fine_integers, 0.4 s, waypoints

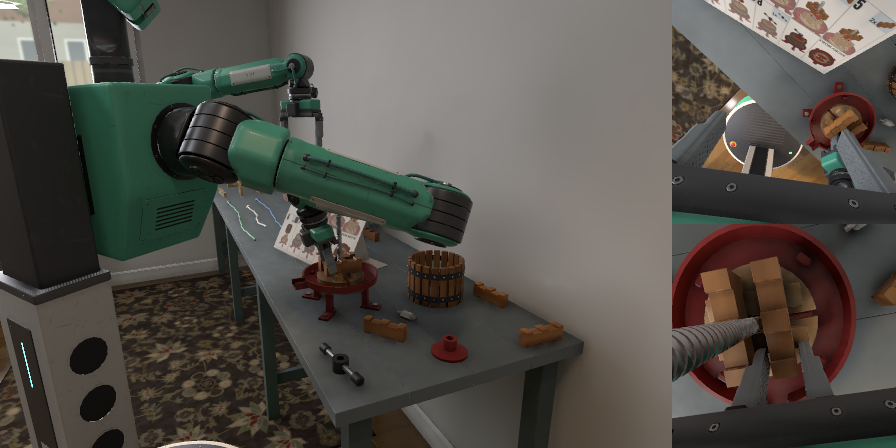R 412 -239 117, 21 -16 -96, -59 -81 0, 30. L 577 -42 410, 0 0 -100, 0 -100 0, 110. Base. Camera -437 -819 512, 81 53 -27, 54 -84 -3
41154,-23883,11745,28826,-9454,3861,2953,57663,-4229,41037,-31395,-25,38,11000,0,0,0

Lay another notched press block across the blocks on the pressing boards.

40625,-24610,19211,28826,-9452,3860,2953,57673,-4208,41030,-31405,-25,22,11000,-22,3,-1
